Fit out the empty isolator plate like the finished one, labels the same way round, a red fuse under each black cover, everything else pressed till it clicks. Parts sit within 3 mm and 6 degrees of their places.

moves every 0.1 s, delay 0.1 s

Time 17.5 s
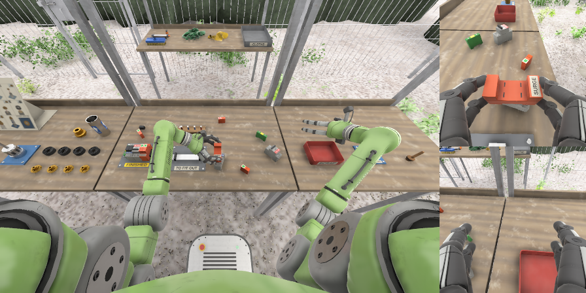C554 R613624376493558582600500508126t518426647i518574647m482574647r482426647e569623275 L489650357579561499498501400076t518546646i518454646m482454646r482546646e444613281 E500554

L439506513
L453515510
L469525506
L484530502
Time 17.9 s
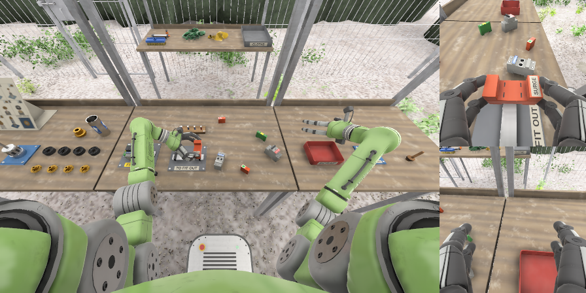C554 R613624376494558582600500508126t518426647i518574647m482574647r482426647e569623275 L465653363580560500499501400076t518546646i518454646m482454646r482546646e435610289 E500554

L494527500
L499516498
hold
L500500499
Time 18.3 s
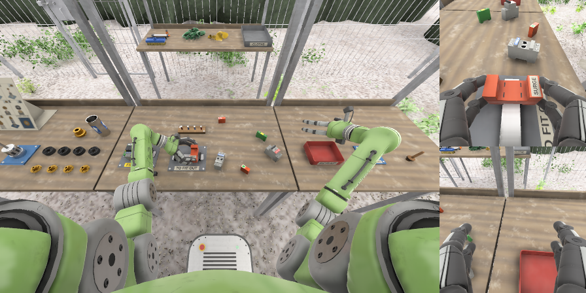C554 R613624375494558582600500508126t518426647i518574647m482574647r482426647e569623274 L461664364579561499499501400076t518546646i518454646m482454646r482546646e433613291 E500554

hold
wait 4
L500499499
hold
hold
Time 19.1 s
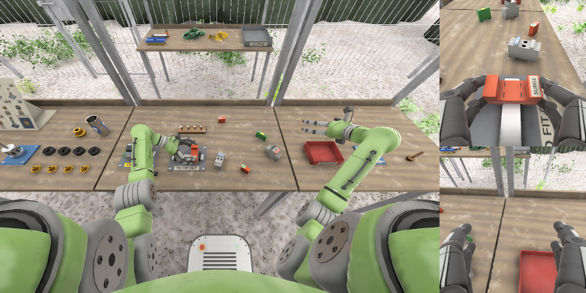C554 R613624375494558582600500508126t518426647i518574647m482574647r482426647e569623275 L461664364579561500499501400076t518546646i518454646m482454646r482546646e433613291 E500554

hold
L500500499
L501502500
L502504500501500501500
L502504500
hold
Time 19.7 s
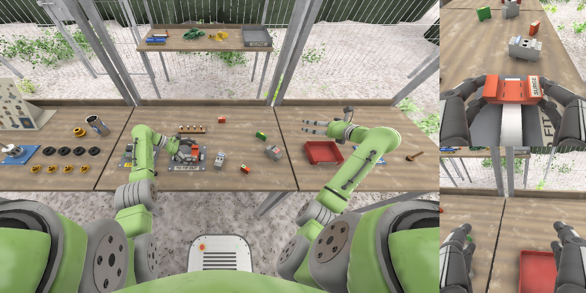C554 R613624375494558582600500508126t518426647i518574647m482574647r482426647e569623275 L462665364579561500499501400076t518546646i518454646m482454646r482546646e434614291 E500554

L500500499
L499502499
L499504499
L499505499
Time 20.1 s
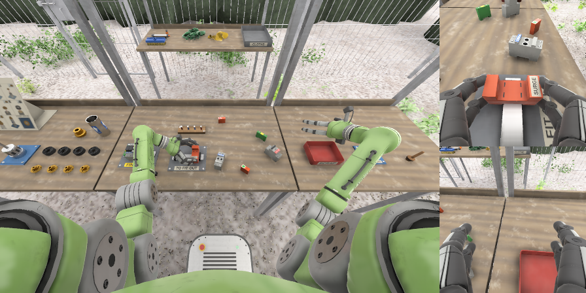C554 R613624375494558582600500508126t518426647i518574647m482574647r482426647e569623275 L462666364579562500499501400076t518546646i518454646m482454646r482546646e434614291 E500554

L500505498
L500505498
L500506498
L500506498
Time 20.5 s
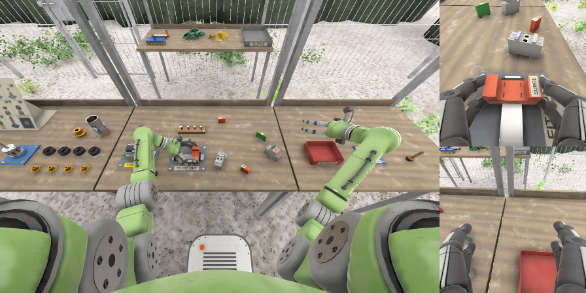C554 R613624376494558582600500508126t518426647i518574647m482574647r482426647e569623275 L462668364579562500499501400076t519546646i518454646m482454646r482546646e434615291 E500554

L500509498
L500511498
L500513497
L500516497
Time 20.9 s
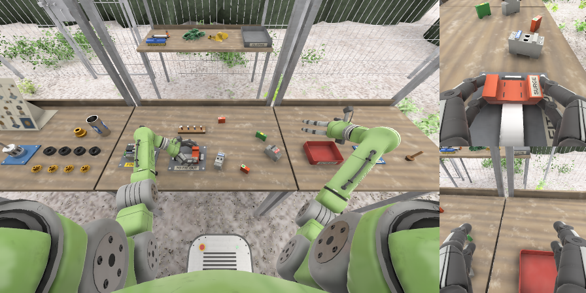C554 R613624376494557582600500508126t518426647i518574647m482574647r482426647e569623276 L462669365579561501499502400076t519546646i518454646m482454646r482546646e433615293 E500554

L500518497
L500519497
L499501501500500500500t499451484i500567469m500567469r500433469
L499501500
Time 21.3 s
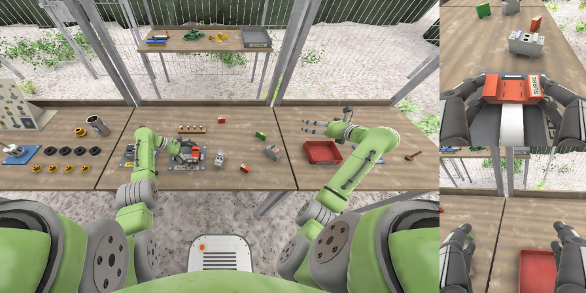C554 R612624377493557582600500508126t518426647i518574647m482574647r482426647e569623277 L462669366579561501499502400076t519546646i518453646m482454646r482546646e433615295 E500554

R498500503 L499502501500500500500
hold
hold
L499502500
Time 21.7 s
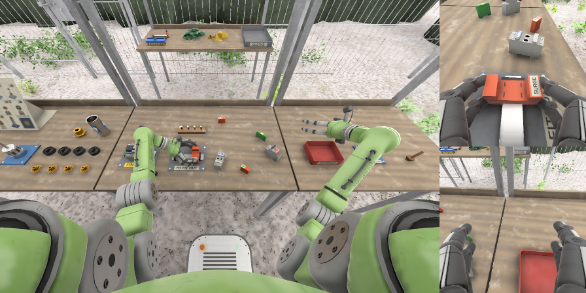C554 R613624376493557582600500508126t518426647i518574647m482574647r482426647e569623276 L462669365579561500499501400076t519546646i518454646m482454646r482546646e433615293 E500554

L499500500500500500500
hold
hold
hold
